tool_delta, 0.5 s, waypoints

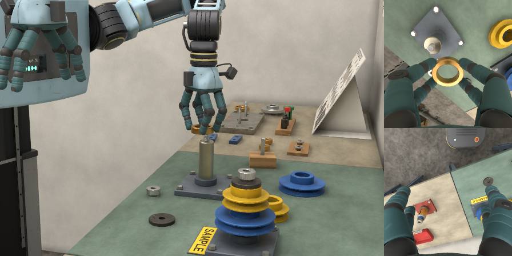R -242 130 884, 0 100 0, 57 0 82, 112, tips 19 -66 131, 19 66 131, -19 66 131, -19 -66 131. L 28 276 1186, 0 100 -1, 57 -1 -82, 32, tips 19 24 130, 19 -25 131, -19 -26 131, -19 25 131. Base. Camera 1302, 0 23 97, 100 -1 0

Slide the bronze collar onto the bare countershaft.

R500500500500500500500 L536469502501500499485t500488497i500519494m500521493r500481494
